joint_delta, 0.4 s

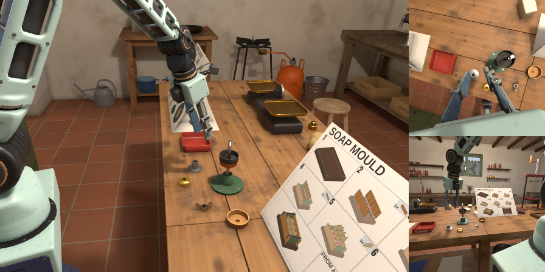R joints 8 20 38 113 -29 36 -147, 507 194 159, 31 7 -95, 25 -97 1, 41. Torso joints 330. Camera 180 -560 577, 36 80 -47, 92 -39 3

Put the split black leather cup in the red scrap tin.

R580481499461549538437538
